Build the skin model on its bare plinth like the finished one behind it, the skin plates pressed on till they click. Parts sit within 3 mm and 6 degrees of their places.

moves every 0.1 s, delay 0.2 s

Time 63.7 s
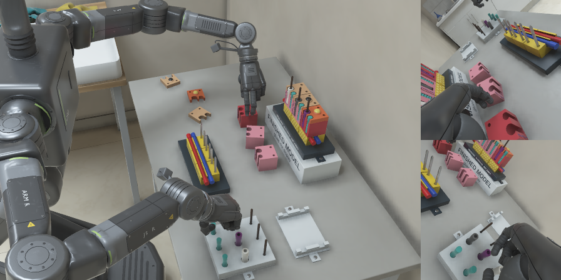C542 R503730421501600500581499558011t517528606i518565608m507544574r490540566l479539560e428667353 L527739553500600500483500599079t515500624i523406626m507406625r490460566l478461560e452680592

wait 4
L499499501
hold
hold
L499509501t500494500i500504500m500505500
L499518502500501500500t500489500i500509500m500511500
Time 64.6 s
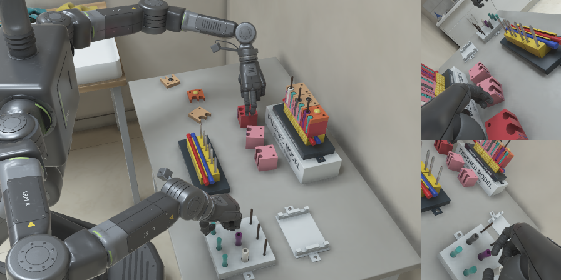C542 R503730421500600500581499559011t517528606i518565608m507544574r490540566l479539560e428667353 L527739553500600500483500599079t515500624i523406626m507406625r490460566l478461560e452680592

L499523501t500487500i500511500m500512500
L500519500t500488500i500511500m500512500
L499512500t500490500i500511500m500507500
Lt500502500i500504500m500499500
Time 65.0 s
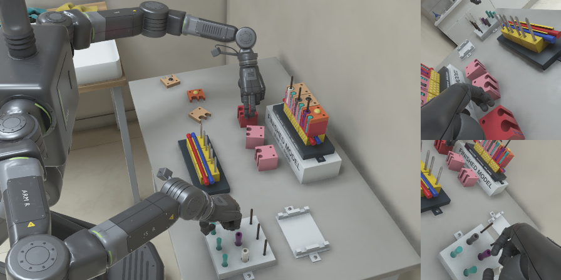C542 R503730421500600500581499559011t517528606i518565608m507544574r490540566l479539560e428667353 L527744553500600500484500599061t515491624i523414626m507416625r490460566l478461560e452683590

Lt501497500i500500499m500501500r500500499
Lt502489499i500502499m500504499r500500497l501500498
Lt502481498i500506499m499509498
L499498500i500507500r500500497l501500497
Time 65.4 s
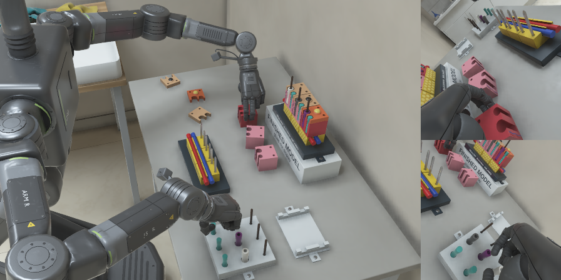C542 R503730421500600500581499559011t517528606i518565608m507544574r490540566l479539560e428667353 L527747553500600501484500599053t515488624i523420625m507419625r490460566l478461560e452685589

L498491499t501482497i499510499m500510498r500500497
L497482496r500500497l501500497
L492467485499499499500r500500497
L486456472r500500497l500500498e492479515
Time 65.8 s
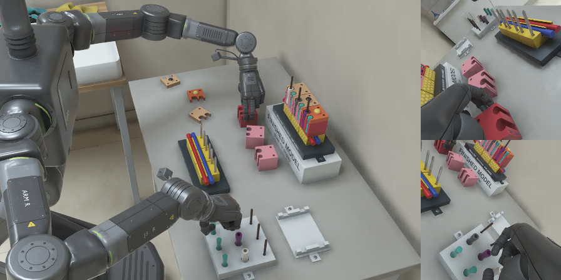C542 R503730421500600500581499559011t517528606i518565608m507544574r490540566l479539560e428667353 L527746553500600501484499599051t515486624i523420625m506420625r490460562l479461556e452684590

L479451459500498500500r500499497l500500498e493476514
L475453451500498500500e496476510
L472458445500497500500r500499498l500499498
L471462442499497500500
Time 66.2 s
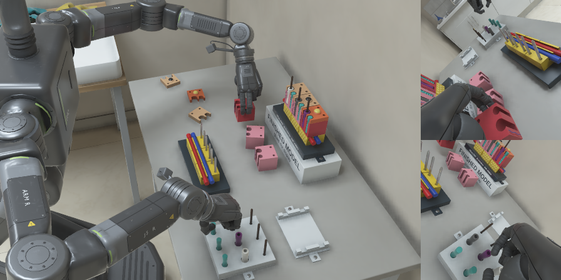C542 R503730421501600500581499559011t517528606i518565608m507544574r490540566l479539560e428667353 L521730541501600501482500598051t515486624i523420625m507420625r490460558l479461553e449675596

L470467440499497501500
L469472438499497501500r500499499l500499499e511483489
L468478436500497500500e515482483
L467485435500497500500e518484478
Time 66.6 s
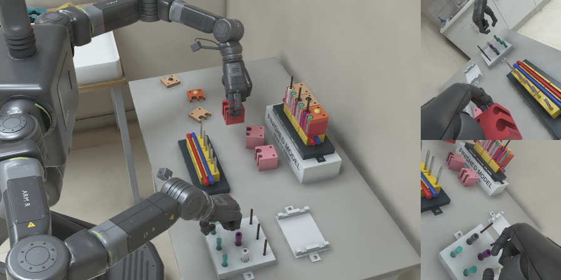C542 R503730421500600500581499559011t517528606i518565608m507544574r490540566l479539560e428667353 L512718522501600500479500598051t515486624i523420625m507420625r490459557l478460552e450671595

L468494437499497500500r499498499l500499500e519490475
L470503443499497500500e519494473
L477507457e514498479
L485508473
